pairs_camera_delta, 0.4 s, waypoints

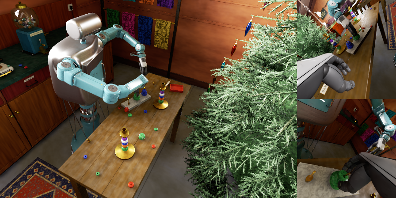R -94 -43 1485, -6 77 64, -23 -63 74, 32, tips 15 22 124, 24 68 125, 6 69 125. L -53 -240 1696, -6 77 64, -44 -60 67, 28, tips 15 -26 124, 23 -68 125, 6 -69 125. Base. Camera 1010, 6 -76 -64

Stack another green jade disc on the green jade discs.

R: position x=+0 y=+1 z=+1 rotation rx=+0.0 ry=+0.1 rz=-0.1 grip=-15 thumb thumb_x=+0 thumb_y=+3 thumb_z=+0 index index_x=+0 index_y=-2 index_z=+0 middle middle_x=+0 middle_y=-1 middle_z=+0 | L: position x=+0 y=+0 z=+0 grip=+8 thumb thumb_x=+0 thumb_y=+7 thumb_z=+0 index index_x=+0 index_y=-6 index_z=+0 middle middle_x=+0 middle_y=-6 middle_z=+0
